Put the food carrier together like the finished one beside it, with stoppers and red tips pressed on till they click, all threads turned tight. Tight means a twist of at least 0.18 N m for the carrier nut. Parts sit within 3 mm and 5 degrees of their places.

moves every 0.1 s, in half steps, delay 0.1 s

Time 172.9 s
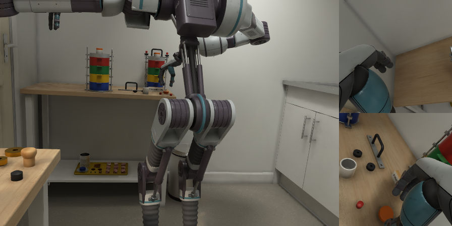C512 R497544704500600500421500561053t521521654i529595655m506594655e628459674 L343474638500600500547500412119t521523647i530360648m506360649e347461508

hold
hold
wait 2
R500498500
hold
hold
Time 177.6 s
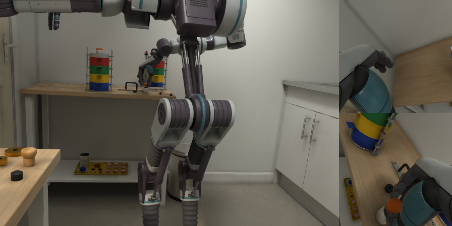C512 R465544684500600500420500561028t521534653i530583655m506581654e598468687 L343474638500600500547500412119t521523647i530360648m506360649e347461508

hold
R505508497499500504500t503522494i499485496m501493498
R507514497499502506500t504535488i499476492m501489496
R507520497t505541484i499472490m501486495
R502518498t505542483i499471489
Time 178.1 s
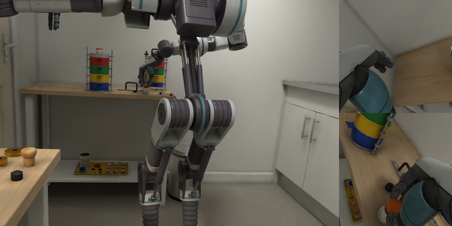C512 R465546684497600499421498561027t521534653i530582655m506581654e600469686 L343474638500600500547500412119t521523647i530360648m506360649e347461508

R500512500m501486495
hold
Ri498471489m501485494
hold
R500502500
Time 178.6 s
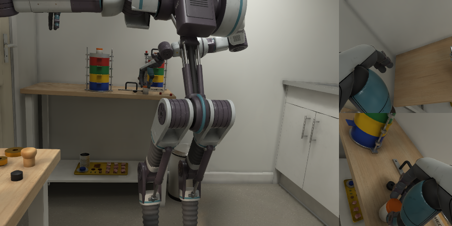C512 R465548684497600499421498561026t521535653i531582655m506581654e601471686 L343474638500600500547500412119t521523647i530360648m506360649e347461508

R500508500
R500512500
R502518500
R502524500
R502528500
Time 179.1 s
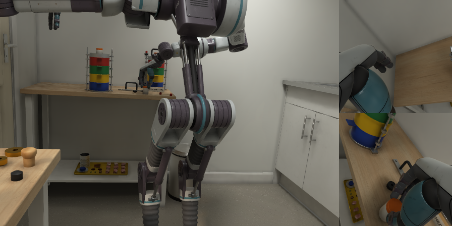C512 R465548684497600500421497561026t521535653i530582655m506580654e601471686 L343474638500600500547500412119t521523647i530360648m506360649e347461508

R502530500
R502532500
R502534500
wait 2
R497476503t504537486i499475492m500488496
R493446503t504534488i499477493m500489496
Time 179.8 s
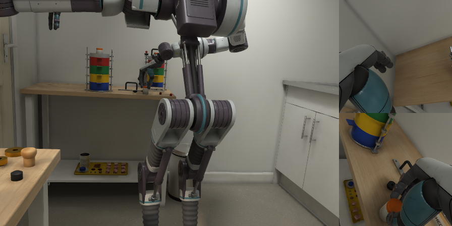C512 R466547684497600499421498561026t521535653i530582655m506580654e601471686 L343474637500600500547500412119t521523647i530360648m506360649e347462508

R470418506t503531489i499479493
R452412502t503529491i499480494m501490497
R438402504t503527491i499481494e441442526
R433406505t503526492m501491497
R430406509t502524493i499483495m501492497
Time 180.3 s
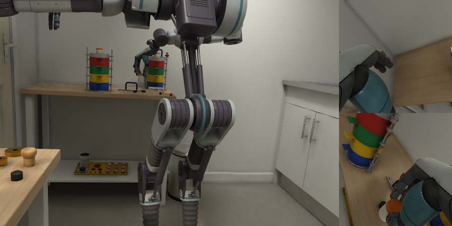C512 R455527685497600500421498561027t521534653i531583655m505580655e593461690 L343474638500600500547500412119t521523647i530360648m506360649e347461508

R430410509
R430408509
R431408507
R431408507
R431410507e436442504
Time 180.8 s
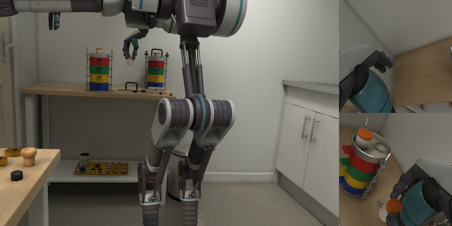C512 R436501687497600499421498561027t521534653i531582655m506580655e572446694 L343474638500600500547500412119t521523647i530360648m506360649e347461508

R431408507
R431408507
R431412507
R426416508
R416430510502500502500
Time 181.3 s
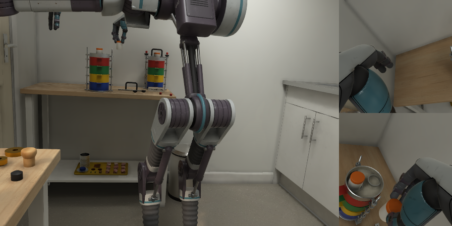C512 R417477689498600499421499561027t521534653i531582655m506580655e554432694 L343474638500600499547500412119t521523647i530360648m506360649e347461508

R403452511
R395482511
R397514512
R422558509
R454584506
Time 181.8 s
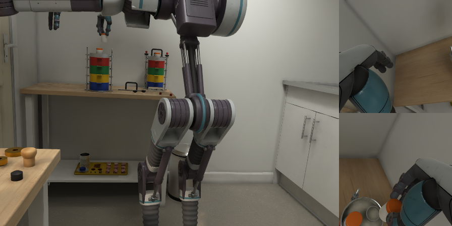C512 R393476692498600499421499561027t521534653i531582655m506580655e530431689 L343474638500600500547500412119t521523647i530360648m506360649e347461508

R483586502
R498566502
R502536500
hold
hold
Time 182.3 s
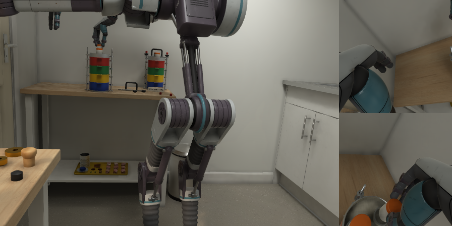C512 R390489693497600500421498561027t521534653i531582655m506580655e528438690 L343474638500600500547500412119t521523647i530360648m506360649e347461508

hold
hold
hold
R500504498500500498500
R501508496502500498500
R499512494
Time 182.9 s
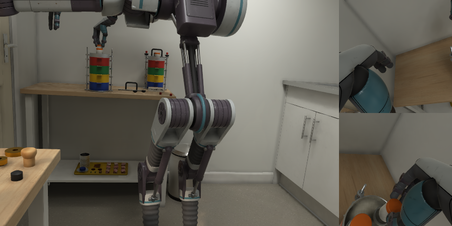C512 R390490692497600500421498561027t521534653i531582655m506580655e528438690 L343474638500600500547500412119t521523647i530360648m506360649e347461508

R499512496502500498500
R498512498
R500512500
R502512500
R502510500
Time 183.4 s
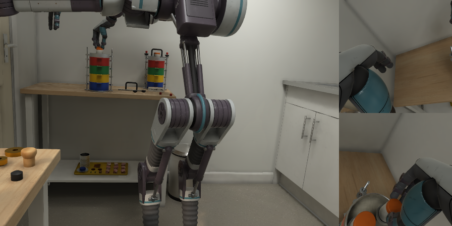C512 R390493692498600501421498561027t521534653i531582655m506580655e528440690 L343474638500600500547500412119t521523647i530360648m506360649e347461508

R500510500
R500510500
hold
R500502500
hold
hold
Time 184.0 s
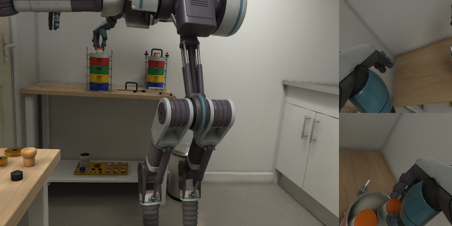C512 R390495692498600502421497561027t521534653i531582655m506580655e528440690 L343474638500600500547500412119t521523647i530360648m506360649e347461508

Rt503524493m501491496
hold
R500504500
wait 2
Rt502519495i499487496m500493497
Rt501507499i499495499m500497499
Rt500499500i500501500m500501500
hold
Ri500501500m500501500
Rt500500499i500501500m500501500
